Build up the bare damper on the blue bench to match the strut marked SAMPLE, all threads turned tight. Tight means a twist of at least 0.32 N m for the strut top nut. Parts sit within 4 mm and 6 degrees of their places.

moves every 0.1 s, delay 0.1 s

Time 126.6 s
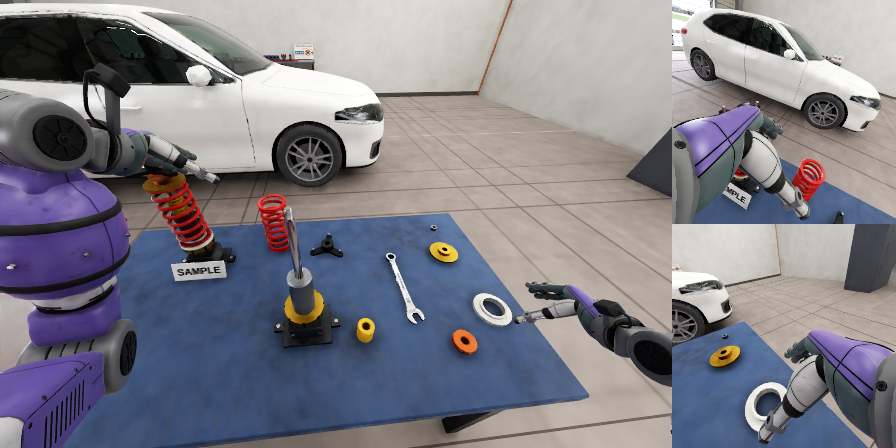C540 R613617319456578545572500570096t515488623i521606624m504606625r487607622e604583206 L437547349551570550570500428096t515512623i521394624m504394625r487393622e417582278

R500501500
hold
Ri499500500m500496500
Ri498500500m500476497r500484501
Ri496500500m501449480r500456492
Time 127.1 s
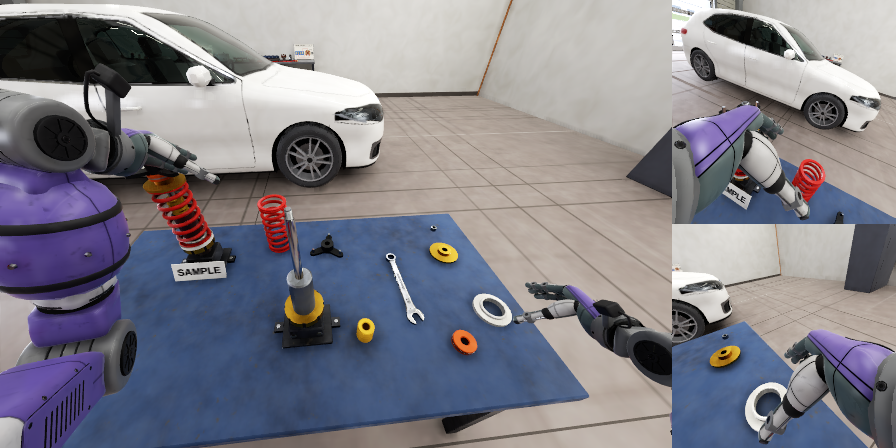C540 R613617319456578545572500570096t515488623i520606624m504598625r488603622e604583206 L437547350551570550570500428096t515512623i521394624m504394625r487393622e417582278

Ri495500500m502445456r502438465
Rm502466457r503453448
Rm501488474r502479458
Rm500497492
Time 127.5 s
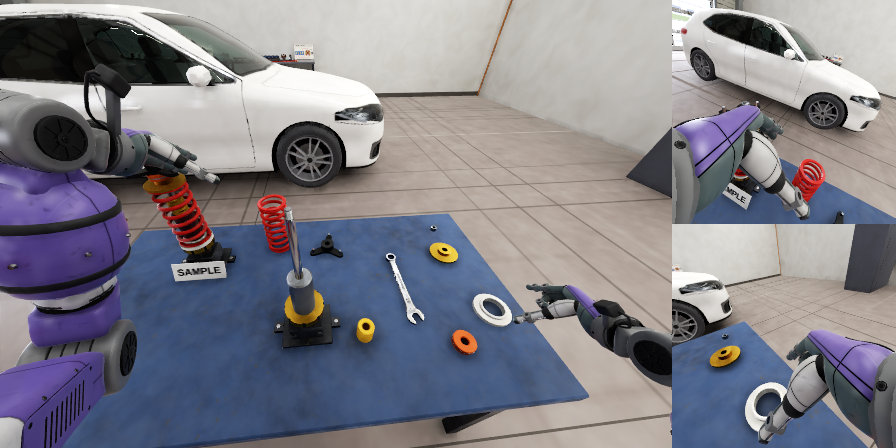C540 R613617319456578545572500570071t515488623i515604624m506545580r490540574e604583206 L437547350551570550570500428096t515512623i521394624m504394625r487393622e417582278

Rm500499495r500499493
Rr500500496
R499502500500503500500
R497505499500506500500
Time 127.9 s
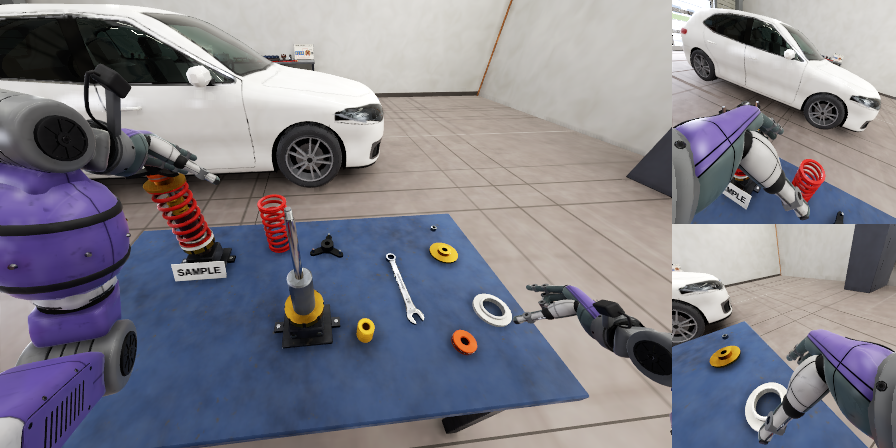C540 R613618319457578546573500569071t515488623i515604624m506544575r490540567e603584206 L437547350551570550570500428096t515512623i521394624m504394625r487393622e417582278

R495508498500511500500
R494510497500514500500
R494511497500515500500
R494510498500515500500
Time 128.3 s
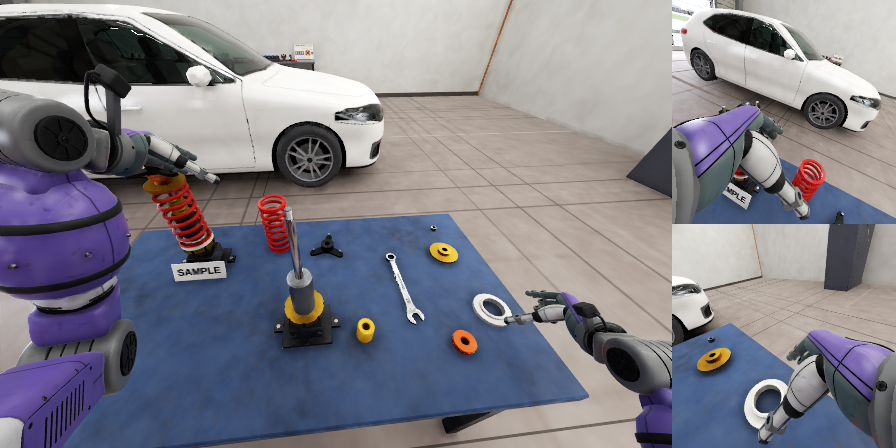C540 R611621318466578553584500554071t515488623i515604624m506544575r490540567e593592205 L437547350551570550570500428096t515512623i521394624m504394625r487393622e417582278

R495508498500512500500
R497506499500509499500
R498503499
R499501500500502500500
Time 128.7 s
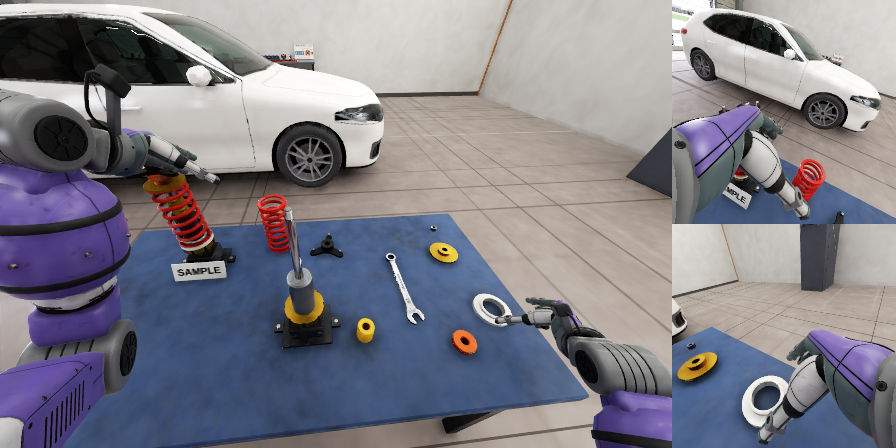C540 R609624318474578557591500542071t515488623i515604624m506544575r490540567e585598206 L437547350551570550570500428096t515512623i521394624m504394625r487393622e417582278

hold
hold
R496508506
R492515511
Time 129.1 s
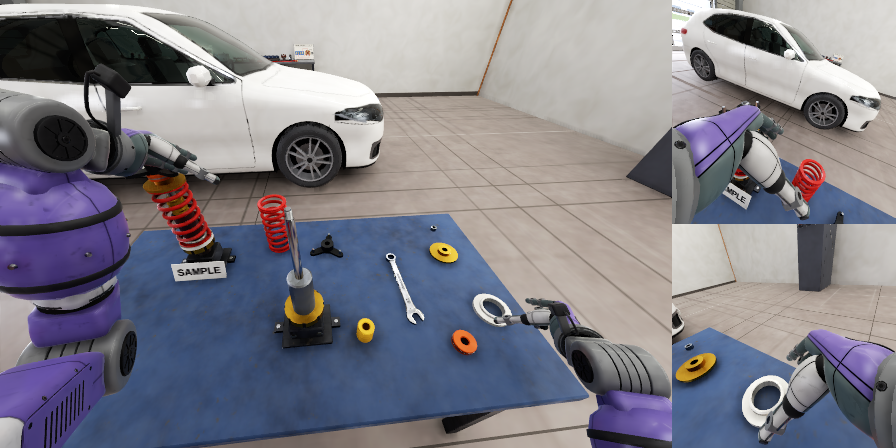C540 R609625319474578557591500542071t515488623i515604624m506544575r490540567e584599207 L437547350551570550570500428096t515512623i521394624m504394625r487393622e417582278

R491518512
R494517509
R496517507
R497516505
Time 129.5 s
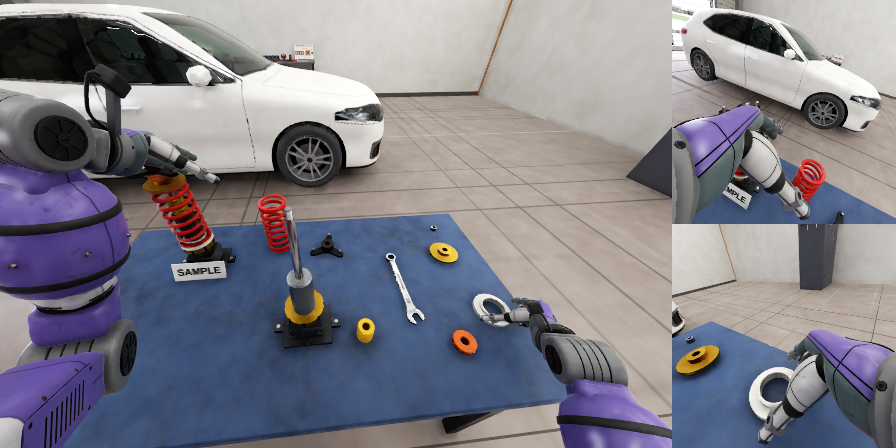C540 R606633323474578557591500542071t515488623i515604624m506544575r490540567e580601211 L437547350551570550570500428096t515512623i521394624m504394625r487393622e417582278

R498515504
R498512502
R499507501
hold
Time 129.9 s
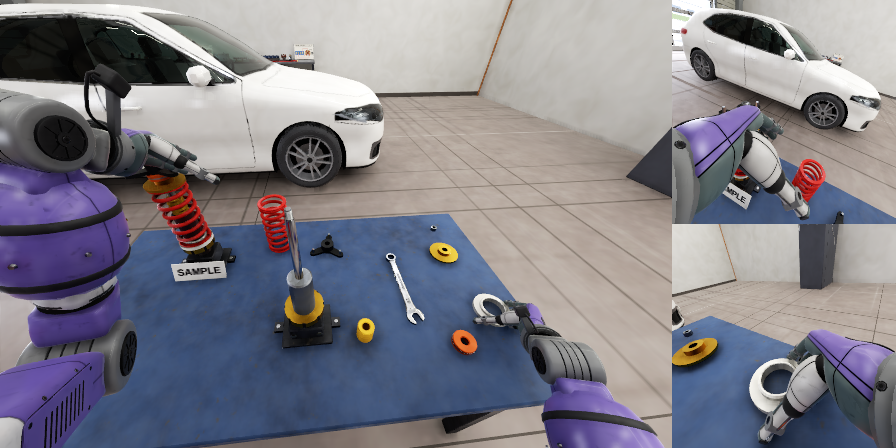C540 R606637324474578557591500542072t516487623i515604624m506544575r490540567e578602212 L437547350551570550570500428096t515512623i521394624m504394625r487393622e417582278

Ri500502499 L500500500
Rt499503501i500498501
Rt499505502i500495501
Ri499495501
Ri499494501
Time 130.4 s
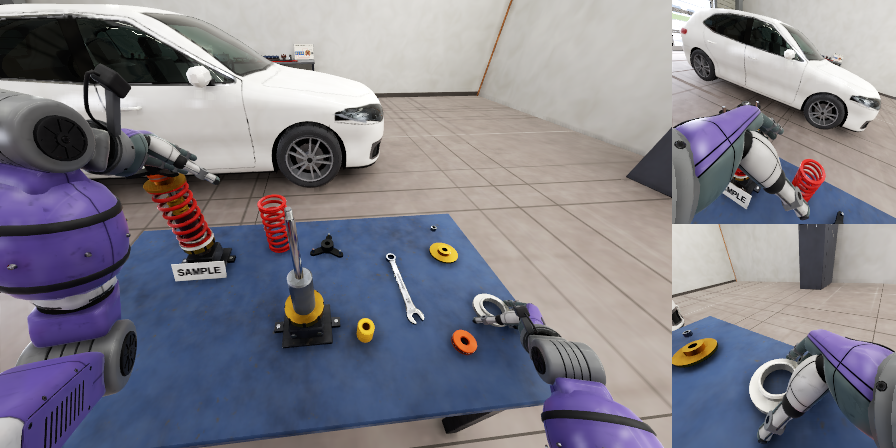C540 R606637324474578558591500542069t516489623i516602625m506544575r490540567e578602212 L437547350551570550570500428096t515512623i521394624m504394625r487393622e417582278

Rt499507501i499492501
Rt498508501
Rt498508501
Rt498507500i499494500
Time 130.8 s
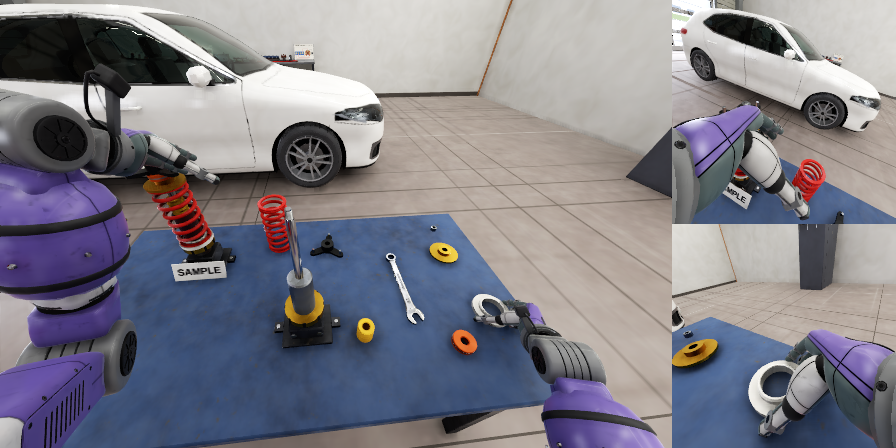C540 R606637324474577558591500542062t517494624i516598625m506544575r490540567e578602212 L437547350551570550570500428096t515512623i521394624m504394625r487393622e417582278

Rt498507500i499494500
Rt498507500i499494500
Rt498505501i499496501
Rt497508501i499490501m500500498r500501498
Rt497512502i499486502m500500497r500500497
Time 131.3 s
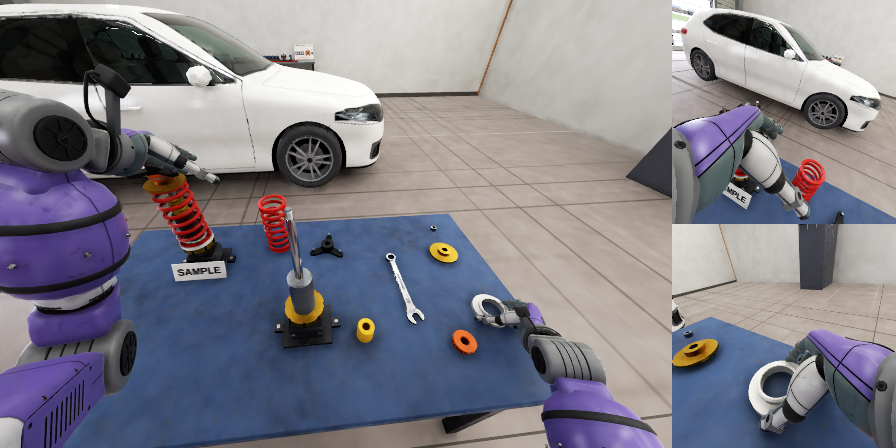C540 R606637324474577558591500542058t518497624i516596625m506544574r490540566e578602212 L437547350551570550570500428096t515512623i521394624m504394625r487393622e417582278

Rt497514501i499485501m500500497
Rt498515501i500485501m500500497r500500497
Rm500500497r500500497
Rm500500497r500500497
hold
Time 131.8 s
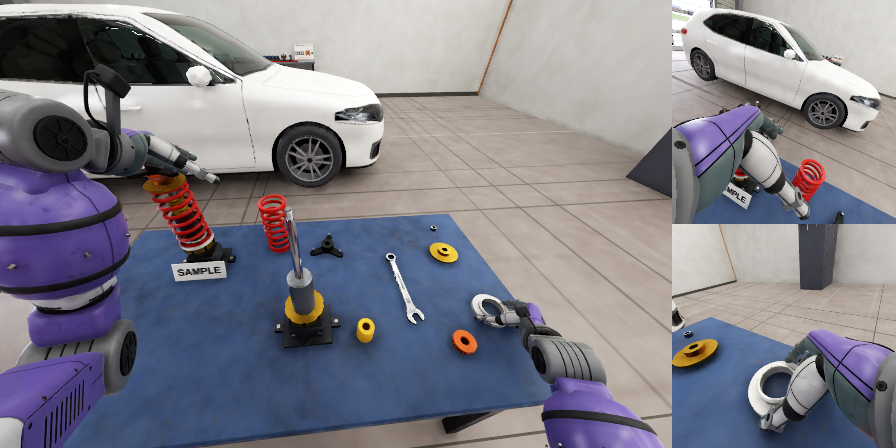C540 R606637324474577558591500542057t518497624i516595625m506544569r490540561e578602212 L437547350551570550570500428096t515512623i521394624m504394625r487393622e417582278

Rt497514501m500500497r500501497
hold
R499500499m500500497r500501497
R499495499
R500488500m500500497r500501498
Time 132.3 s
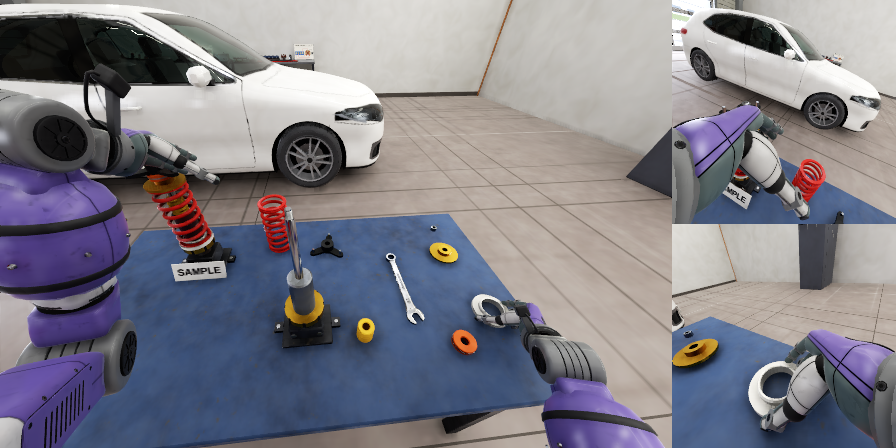C540 R605636324474578557591500542057t515498624i516595625m506544565r490541557e578602212 L437547349551570550570500428096t515512623i521394624m504394625r487393622e417582278

R500482500500499500500t501514501m500501498
R496475500500498500500
R490469499500497500500e510495497
R479466498500494500500e511494496
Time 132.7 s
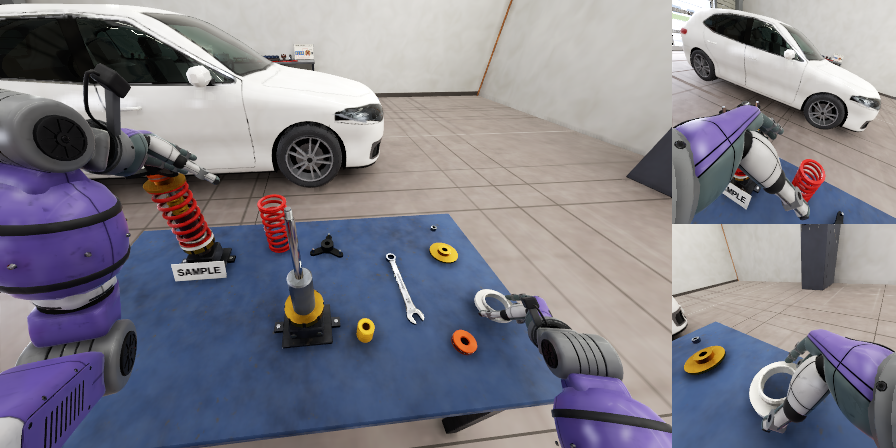C540 R603626324473578557590500544057t515498624i516595625m506545563r490542556e581600212 L437547349551570550570500428096t515512623i521394624m504394625r487393622e417582278

R468465497500490500500
R462465497500488500500
R460466497500488500500
R459465497500487500500
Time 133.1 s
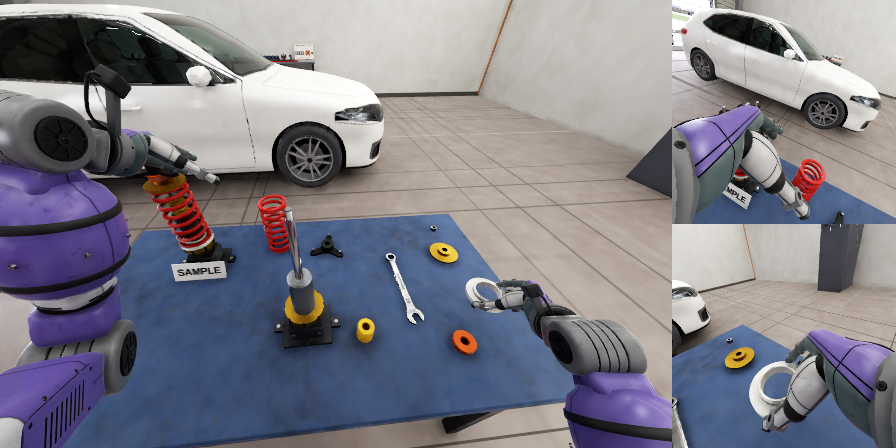C540 R588611322465578552582499557057t515498624i516595625m506545563r490542556e585599211 L437547350551570550570500428096t515512623i521394624m504394625r487393622e417582278

R459466497500487501500t502514501i500486501m500500499r500501499
R460466497500488501500
R459466498500488500500
R458465498500487500500
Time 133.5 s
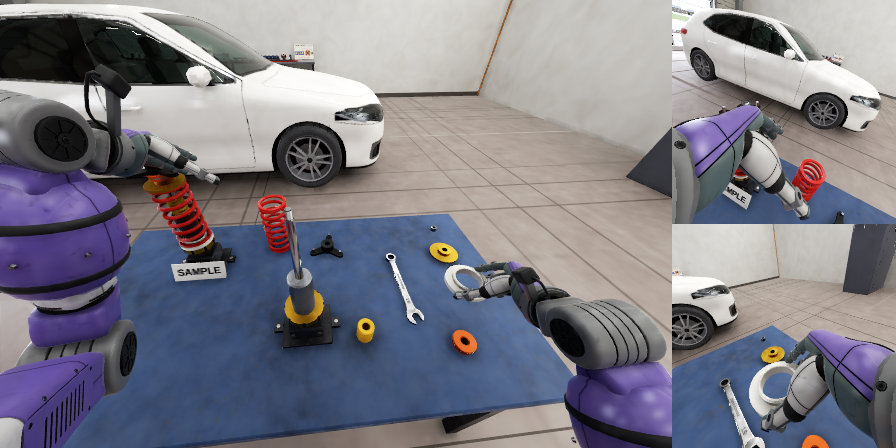C540 R570596321456578545571499571057t517498624i515595625m506545562r490543555e587597217 L437547350551570550570500428096t515512623i521394624m504394625r487393622e417582278

R459465497500487500500e506493527
R460466497500487501500
R460466497500487501500
R459466497500487500500
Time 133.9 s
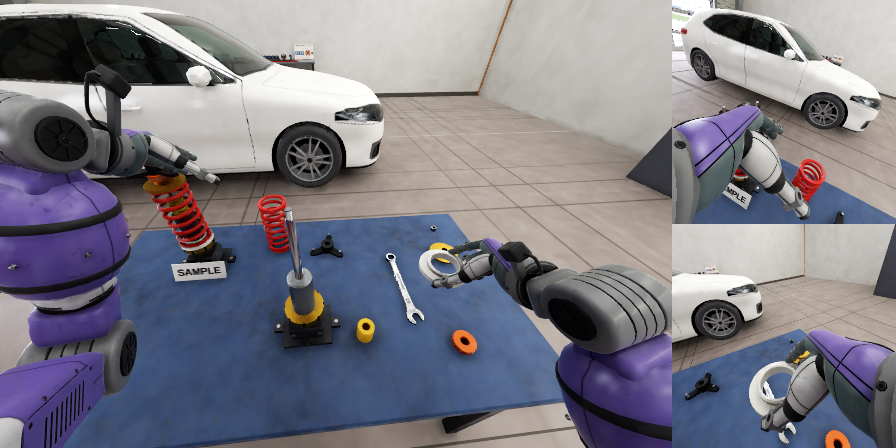C540 R552581319448578536556499583057t517498624i515595625m506545562r490543555e588595230 L437547350551570550570500428096t515512623i521394624m504394625r487393622e417582278

R458465498500488500500
R459466498500488501500
R459465497500487501500
R459465497500487500500
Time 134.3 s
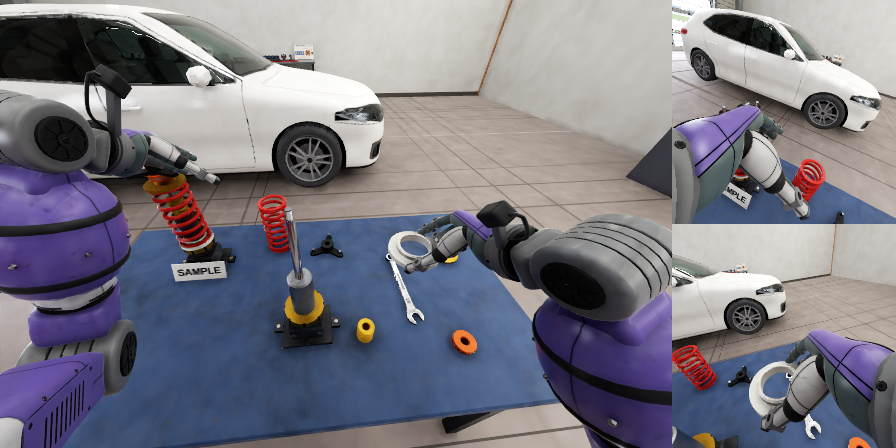C540 R534566318442577526540499592057t517498624i515595625m506545562r490543555e583590249 L437547350551571550570500428096t515512623i521394624m504394625r487393622e417582278

R459465498500488500500e495471544
R460466498500488500500e507461540
R460466497500488500500e508455538
R461467497500488501500e503455534
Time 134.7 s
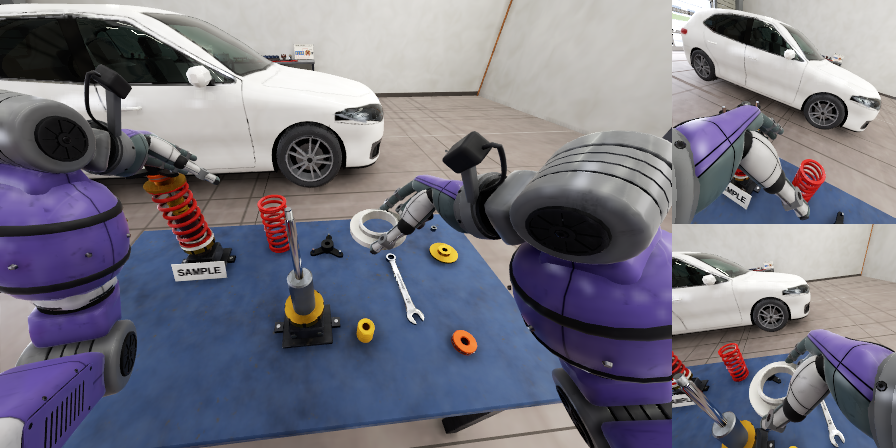C540 R516552316439578515523499597057t517498624i515595625m506545562r490543555e582574267 L437547350551570550570500428096t515512623i521394624m504394625r487393622e417582278

R463468498500489501500e493463530
R471475498500491501500e487475523
R480483499500494501500e491482514
R490491499500497501500e498490507
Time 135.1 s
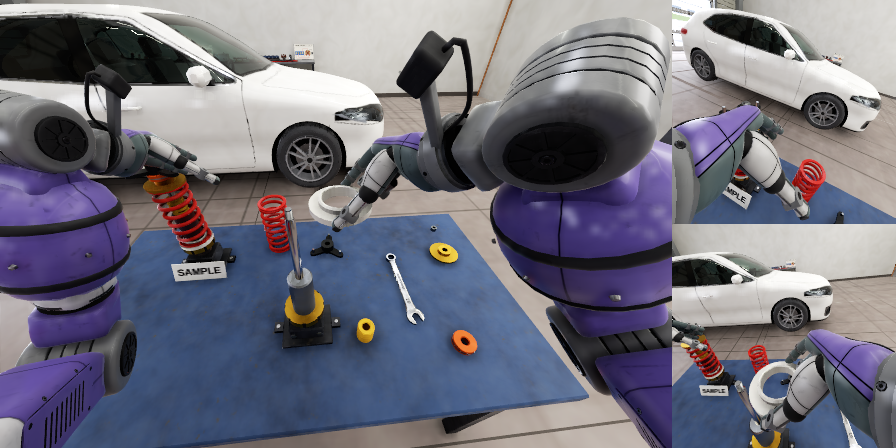C540 R503541315438578507510499599057t517498624i515595625m506545562r490543555e579562277 L437547350551570550570500428096t515512623i521394624m504394625r487393622e417582278

R497497500
hold
Rt500514501
R498500500
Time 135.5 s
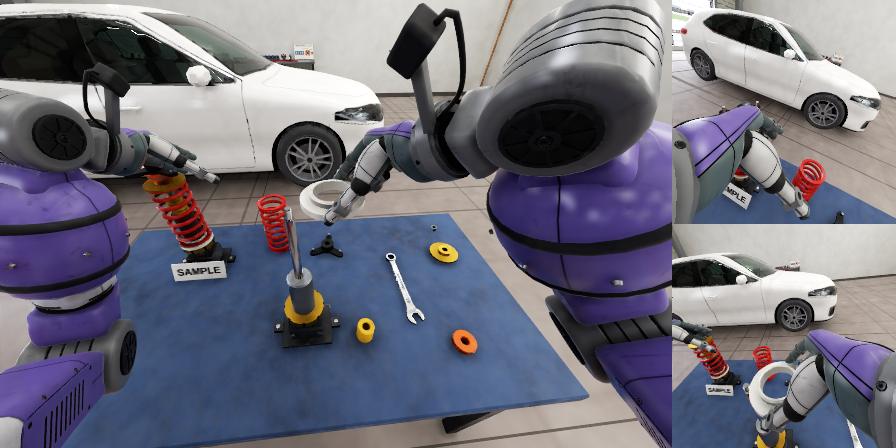C540 R502540315437577507509499600057t517498624i515595625m506545562r490543555e579560278 L437547349551570550570500428096t515512623i521394624m504394625r487393622e417582278

R490500501
R480499503499500500500
R472499504e482490511
R469500504e487483511
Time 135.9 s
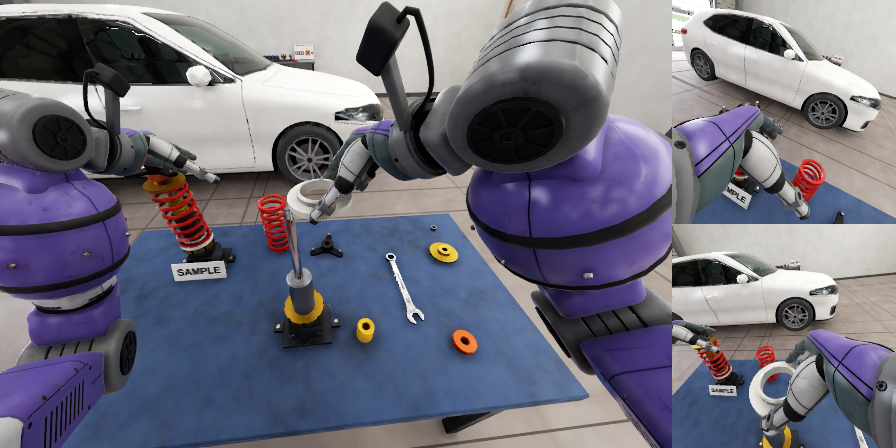C540 R495540316437578506509500600057t517498624i515595625m506545562r490543555e574558281 L437547349551571550570500428096t515512623i521394624m504394625r487393622e417582278

R472507503e494484508
R479516503499500500500e499493503
R488529502e504509495
R496540501e508522488
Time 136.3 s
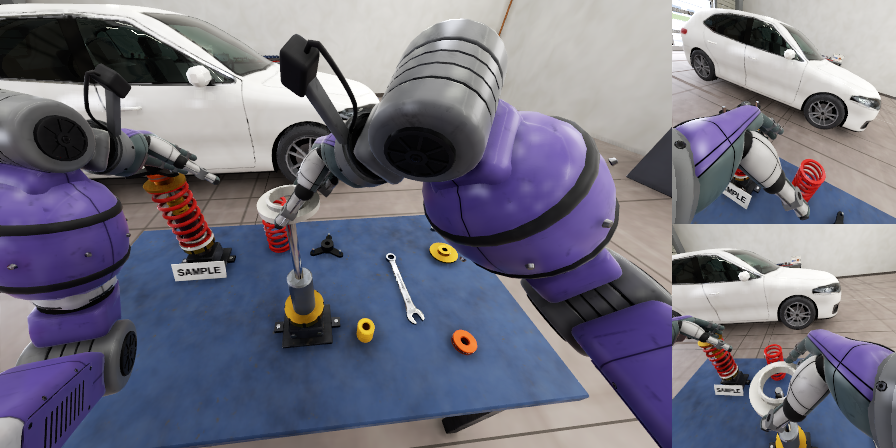C540 R485547318438578505509501600057t517498624i515595625m506545562r490543555e573556282 L437547350551570550570500428096t515512623i521394624m504394625r487393622e417582278

R500546499e507535482
R501547499e505537479
R500545500e507531479
R500545500
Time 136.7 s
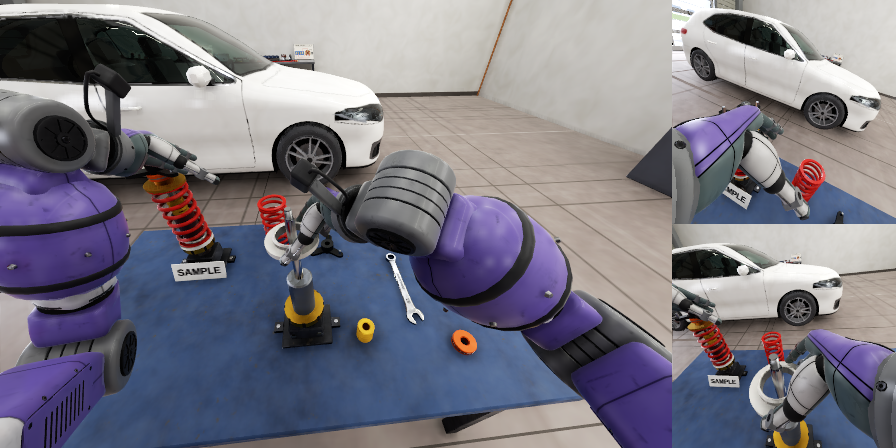C540 R485567318437578505509501600057t517498624i515595625m506545562r490543555e575570274 L437547350551570550570500428096t515512623i521394624m504394625r487393622e417582278

R501540500t499514501
R501532500
R500524500
R500517500
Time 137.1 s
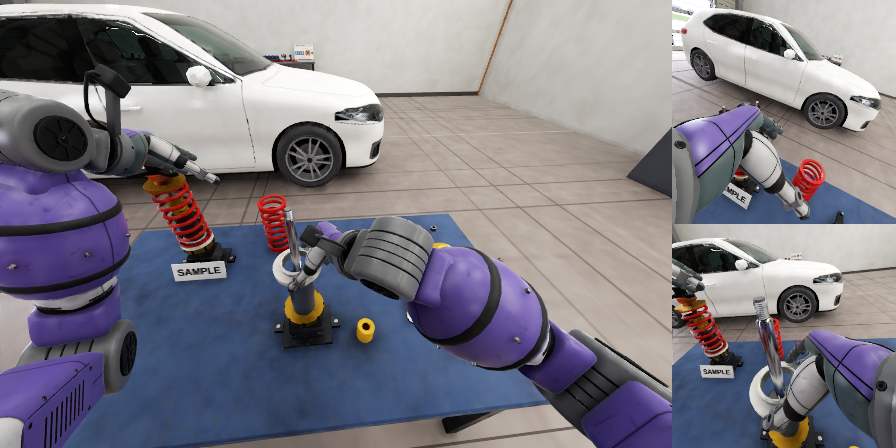C540 R485581318437578505509501600057t516498624i515595625m506545562r490543555e577578267 L437547350551570550570500428096t515512623i521394624m504394625r487393622e417582278

R500515500
R500514500
R500515500e503504494
R500517500e504504493
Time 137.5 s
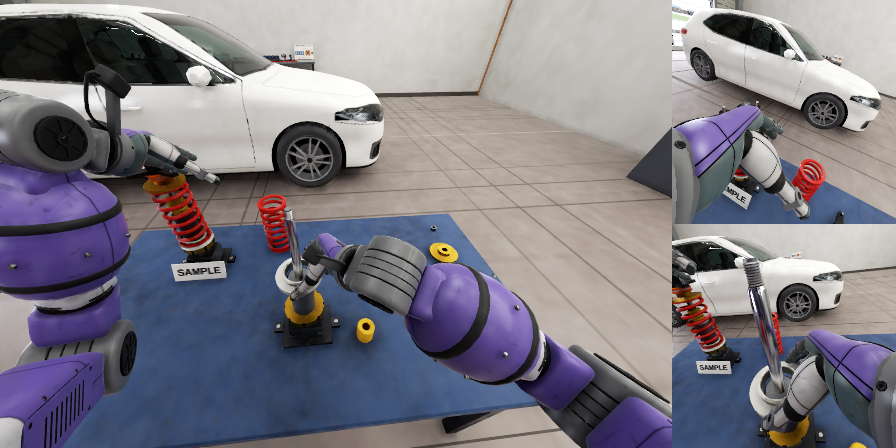C540 R485587318437578505509501600057t517497624i515594625m506545562r490543555e578580265 L437547350551570550570500428096t515512623i521394624m504394625r487393622e417582278

R501526500e503509489
R500532501e502513486
R500536501e501513485
R500536501e501512485
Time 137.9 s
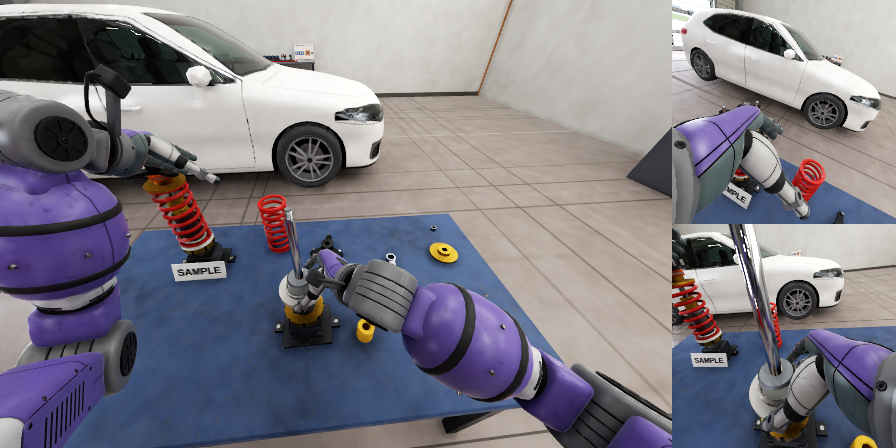C540 R485600318437578505509501600058t515496624i515594625m506545562r490543555e579585259 L437547350551570550570500428096t515512623i521394624m504394625r487393622e417582278

R500529501e500509489
R500523500
R500516500
R500512501
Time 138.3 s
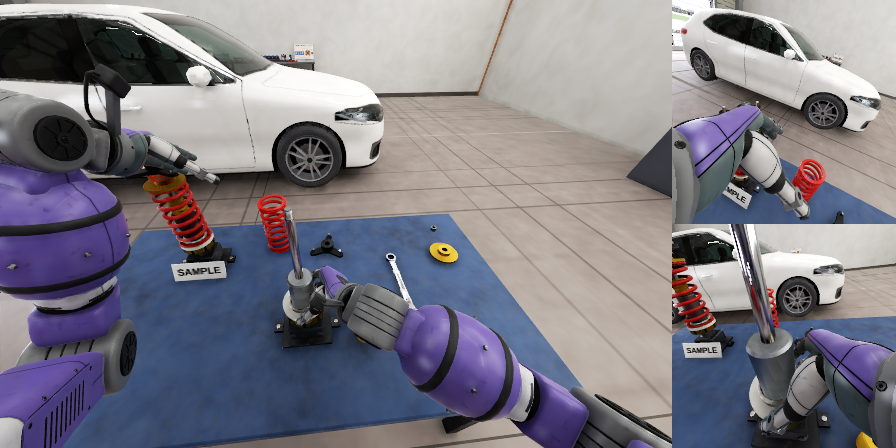C540 R485611318437578505509501600058t515496624i515594625m506545562r490543555e579588255 L437547349551570550570500428096t515512623i521394624m504394625r487393622e417582278

R500507500t502515501
R500503500
hold
hold
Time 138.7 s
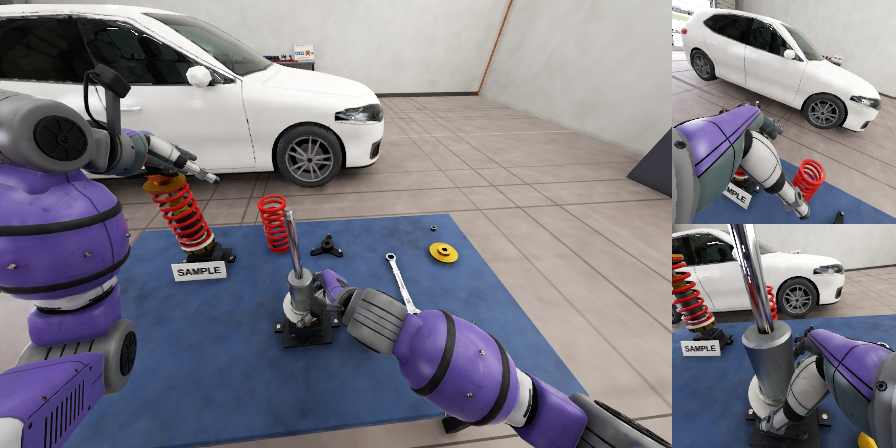C540 R485612318437578505509501600059t516495624i516594625m506545562r490543555e579589254 L437547350551570550570500428096t515512623i521394624m504394625r487393622e417582278

Rt501512502i500491501
Rt500504501i500497501
Rt500499500i500501500
Rt500499500i500501500
Rt500498500i500502500
Rt500498500i500502500
Rt500496500i500506500m500500502r500499502
Rt499495499i500508499m500499506r500499505
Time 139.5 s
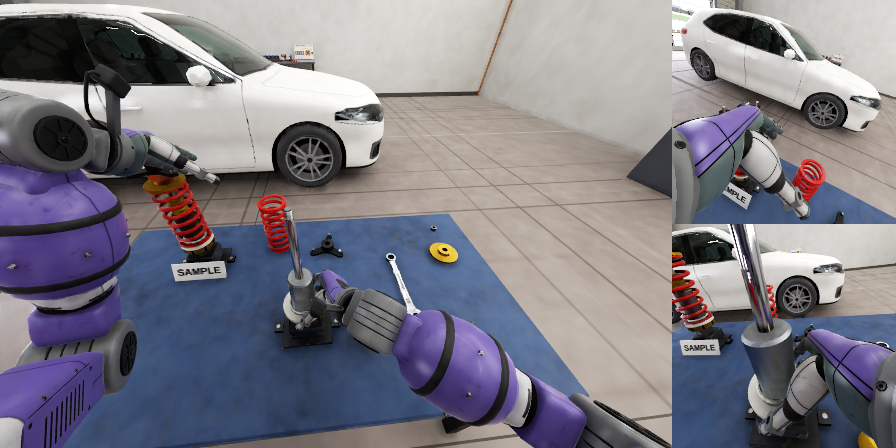C540 R485613318437578505509501600063t517492624i516597625m506545562r490543555e579589254 L437547349551570550570500428096t515512623i521394624m504394625r487393622e417582278

Rt499497500m500499508r500499505
Rm500499507r500499505
Rm500500506r500499505
Rm500500502r500499505
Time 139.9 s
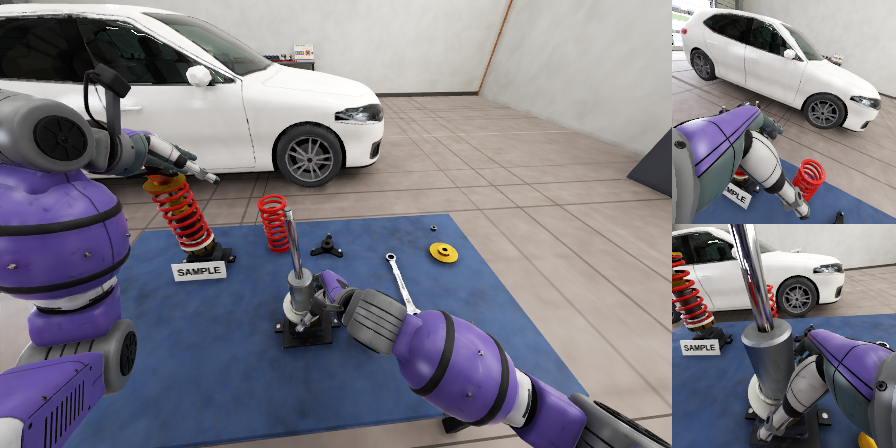C540 R485612318437578505509501600070t516488623i515604624m506543571r490541561e579589254 L437547350551570550570500428096t515512623i521394624m504394625r487393622e417582278

Rm500500503
Rm500500503
Rm500501504
Rt500501500
hold
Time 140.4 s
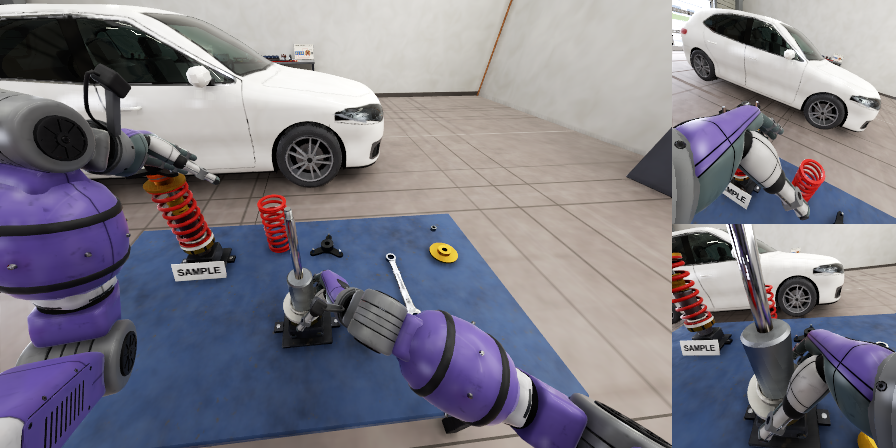C540 R485612318437578505510501600070t516489623i515604624m506543574r490541566e579589254 L437547350551570550570500428096t515512623i521394624m504394625r487393622e417582278

R500499500
R506492499
R514484499
R525480499m500499499
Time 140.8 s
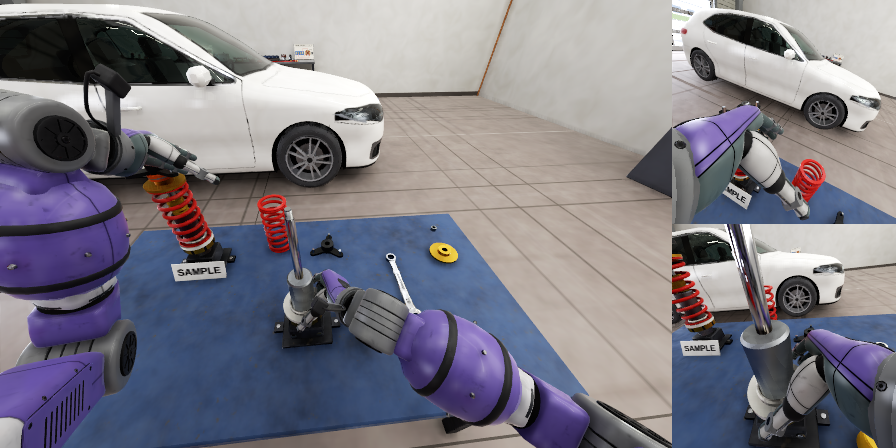C540 R487610317437578505509501600069t516490623i515604624m506544576r490541566e582587254 L437547349551570550570500428096t515512623i521394624m504394625r487393622e417582278

R533481498t499507501i499497501e530483495
R538484496t499513501i499492501e535480490
R542490495500499499500t500515501i500488501m500500499
R543506492500499497500t500512500i500488500
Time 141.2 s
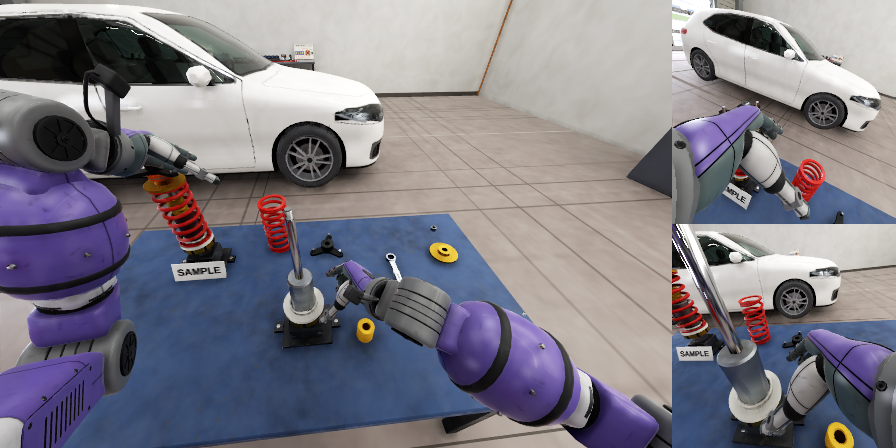C540 R502603316437578505509501600056t515499624i515598626m506543575r490541566e596580249 L437547350551570550570500428096t515512623i521394624m504394625r487393622e417582278

R543521490500500495500t500505500i500490500
R540528489500500495500t500505500i500498500
R538527490500500495500t500509500i500494500m500500498r500500498
R530521493500500496500t500501500i500499500m501500500r500500501e516489482
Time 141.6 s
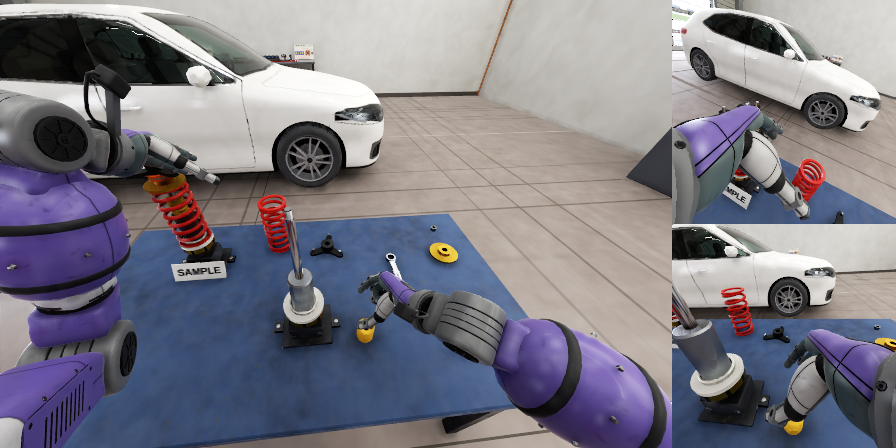C540 R520611312443582505509500600042t515508624i515588626m506543574r490541566e606575237 L437547350551570550570500428096t515512623i521394624m504394625r487393622e417582278

R522515495t500504500i500494500m500500499r500499500e512490488
R511508497500500499500t500496500i500501500m500500501r500500501
hold
hold
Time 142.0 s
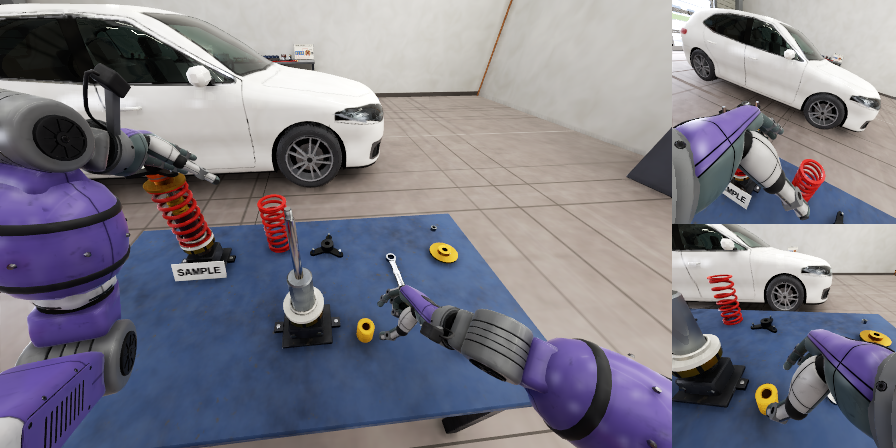C540 R528616309445583505509500600038t515511625i515584626m506543574r490540566e610573233 L437547349551570550570500428096t515512623i521394624m504394625r487393622e417582278

Rt500498500
R499500500
R494505501
R489511501
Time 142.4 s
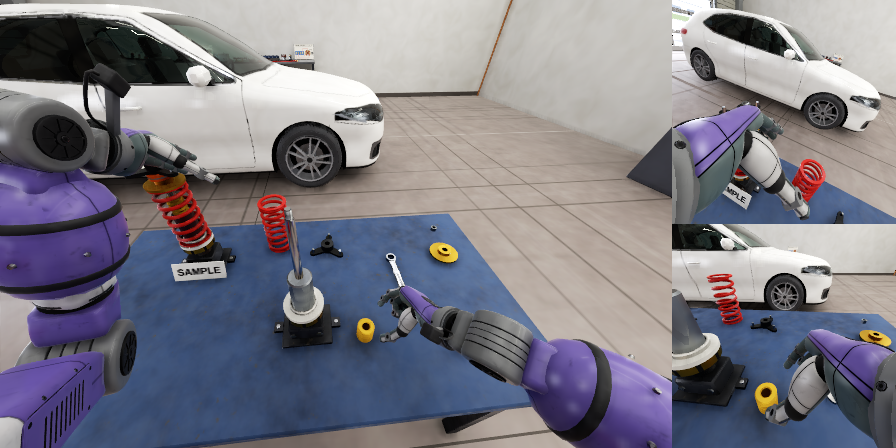C540 R527617310445584505509500600042t515508625i515586626m506543574r490541566e609574234 L437547349551570550570500428096t515512623i521394624m504394625r487393622e417582278

R488514501
R490514501
R492513500
R494513500
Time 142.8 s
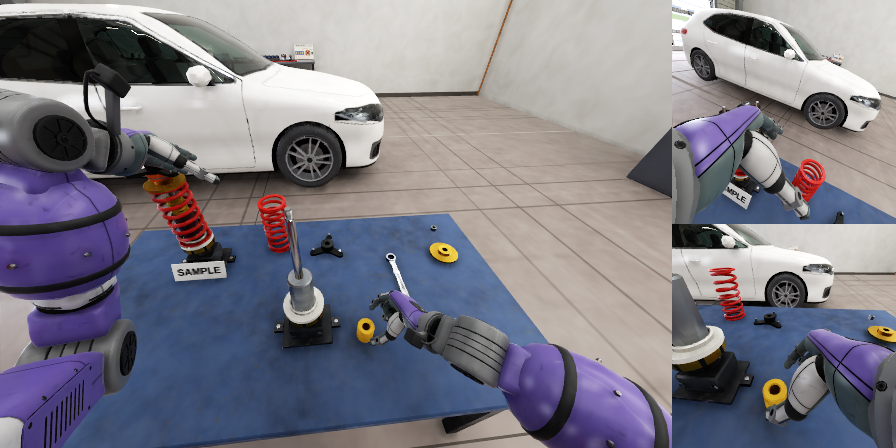C540 R522623310445584505509500600042t515508625i515586626m506543574r490541566e605578235 L437547349551570550570500428096t515512623i521394624m504394625r487393622e417582278

R496513500
R497513500
R498512500
R499510500
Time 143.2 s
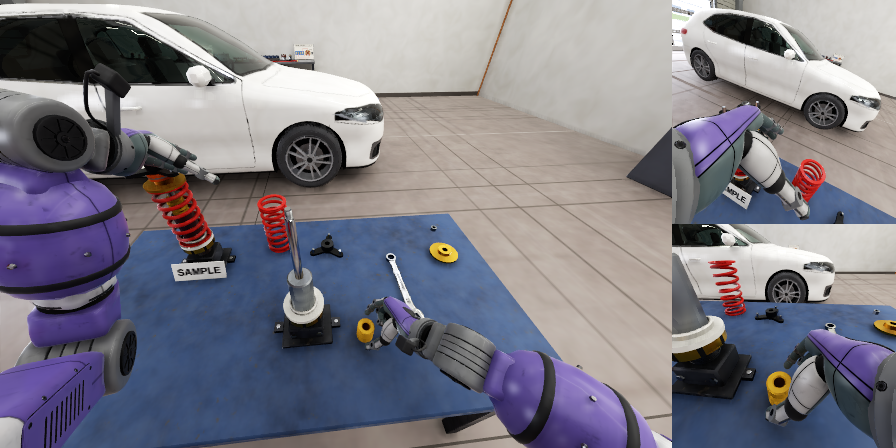C540 R521629310445584505509500600042t515508625i515586626m506543574r490541566e602581234 L437547349551570550570500428096t515512623i521394624m504394625r487393622e417582278

R499506500
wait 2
Rt500502500i500498500
Rt500504500i500496500
Rt500504500i500496500
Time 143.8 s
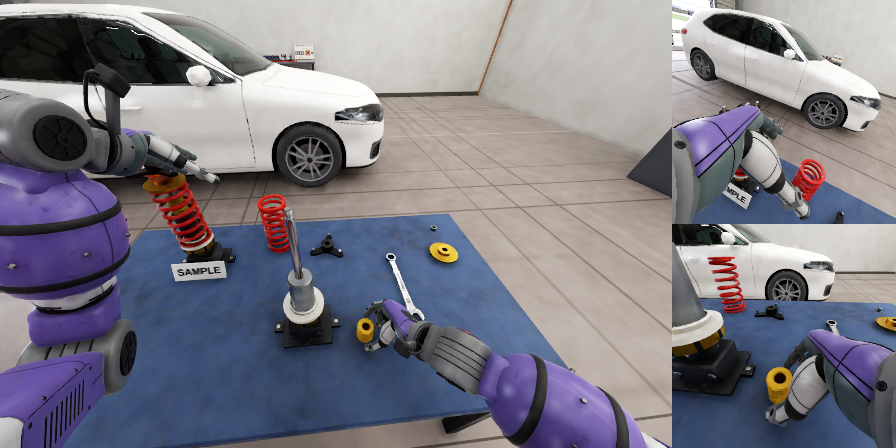C540 R521630310445584505509500600040t515509625i515585626m506543574r490541566e602582234 L437547349551570550570500428096t515512623i521394624m504394625r487393622e417582278

Rt500504500i500496500
Rt500503500i500495500
Rt500503500i500495500
Rt500503500i500495500
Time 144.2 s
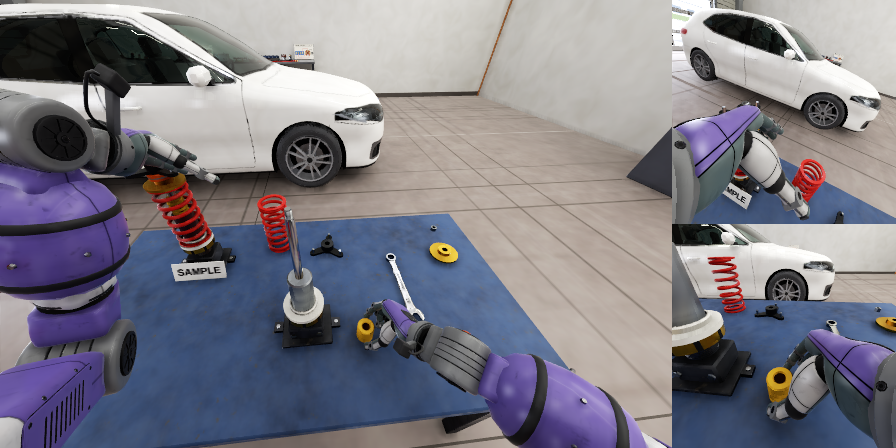C540 R521630310445584505509500600033t515513625i515579626m506543574r490541566e602582234 L437547349551570550570500428096t515512623i521394624m504394625r487393622e417582278

Rt500504500i500494500
Rt500504500i500494500
Rt500504500i500494500
Rt500504500i500494500
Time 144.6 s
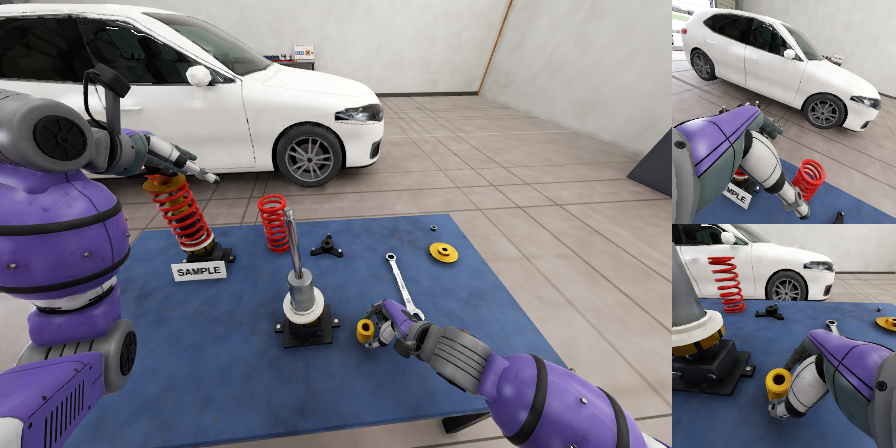C540 R521630310445584505509500600026t515517625i515572626m506543574r490541566e602582234 L437547349551570550570500428096t515512623i521394624m504394625r487393622e417582278

Rt500505500i500494500
Rt500502499i500497499
Rt500507499i501492498m500500499r500500499
Rt501513497i502487496m500500497r500500497
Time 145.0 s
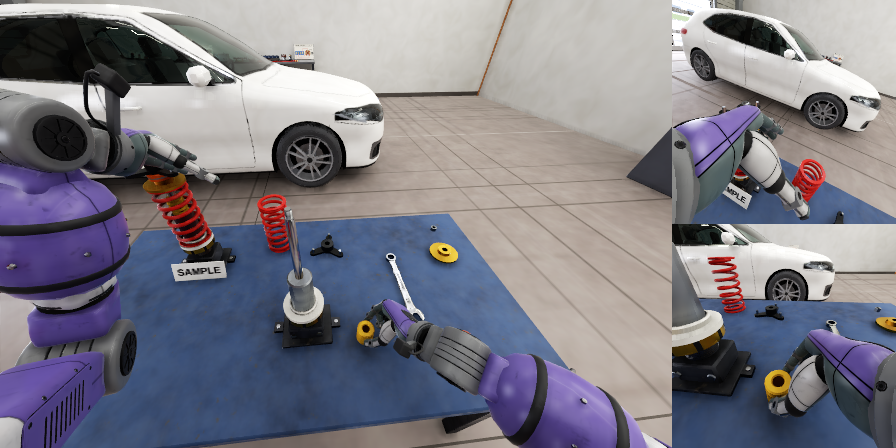C540 R521630310445584505509500600023t515519624i515569625m506543574r490541566e602582234 L437547349551570550570500428096t515512623i521394624m504394625r487393622e417582278

Rt501515497i502486496
Rt501516497i502486496m500500497r500500497
Rm500500497r500500497
Rm500500497
Rm500500497r500501497
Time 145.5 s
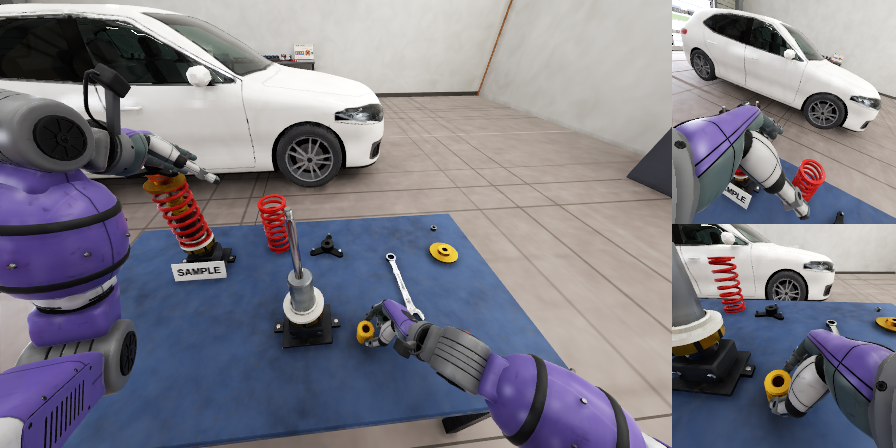C540 R521630310445584505509500600021t515520624i515568625m507544568r490541560e602582234 L437547349551570550570500428096t515512623i521394624m504394625r487393622e417582278

hold
R500498500t502515497m500500497r500501497
R500488500
R500477500m500500497r500501498
R498469501e507488509
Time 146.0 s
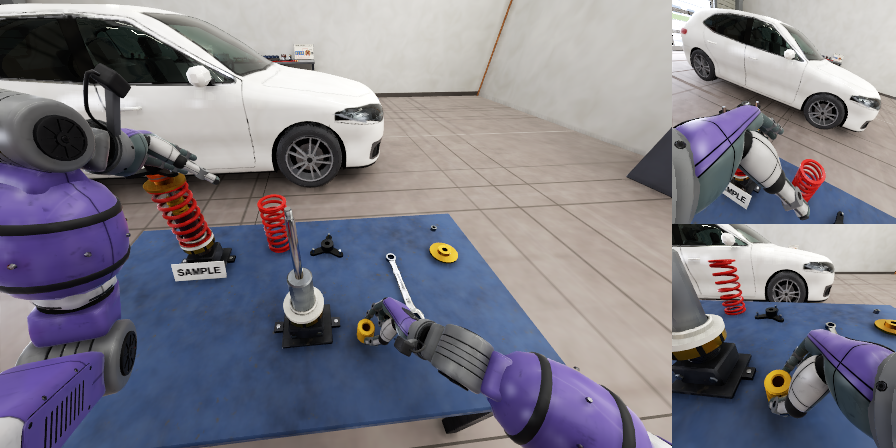C540 R521625310445584505509500600021t515520624i515568625m507544565r490542557e603581234 L437547349551570550570500428096t515512623i521394624m504394625r487393622e417582278

R496463501e506487512
R493457502m500501499r500501499e503488516
R489453503e499489520
R487450503e496489525
